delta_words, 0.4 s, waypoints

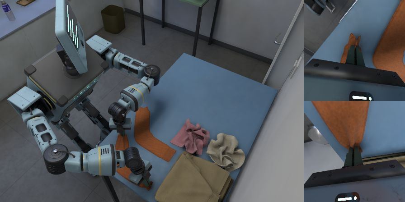R -53 1144 420, 28 94 -19, 56 0 83, 3. L -195 1145 703, 0 100 -1, 100 0 -2, 4. Base. Camera 1962, -2 77 63, 100 3 0

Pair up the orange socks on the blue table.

R right 3 up 22 away 7 close 1 L right 5 up 24 away 2 tipaway 0 close 4 B500500500
